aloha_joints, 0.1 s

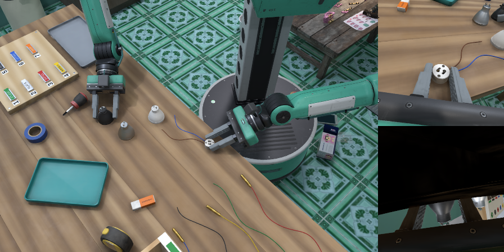R joints 45 110 -105 117 -76 -37 -18, 367 -621 16, 91 -8 -41, 9 100 0, 49. L joints 61 2 -93 86 -137 20 20, 499 -309 17, 17 -90 -41, -98 -18 0, 27. Torso joints 561. Camera 1071 -414 887, -59 4 -81, 9 100 -2
[1.064, 0.039, -1.615, 1.506, -2.387, 0.345, 0.342, 0.25, 0.779, 1.911, -1.830, 2.040, -1.320, -0.643, -0.322, 0.45, 0.561]

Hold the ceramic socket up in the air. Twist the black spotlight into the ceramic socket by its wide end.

[1.067, 0.038, -1.619, 1.501, -2.381, 0.341, 0.340, 0.16, 0.779, 1.907, -1.830, 2.039, -1.302, -0.645, -0.333, 0.36, 0.561]
